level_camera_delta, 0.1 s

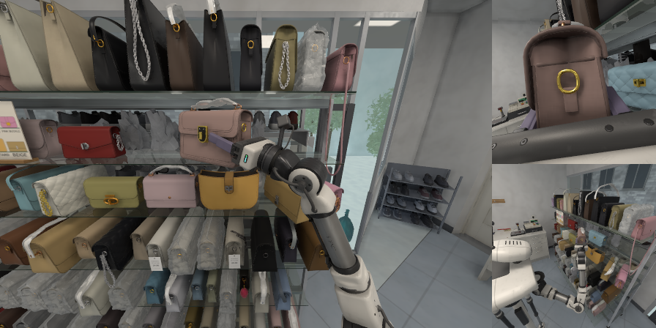R -56 57 423, -81 -30 51, 53 0 84, 67. Base. Head 0 17. Camera 1499, 0 30 96, 100 0 0

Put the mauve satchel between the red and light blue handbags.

R445499501501497501491 B500500500
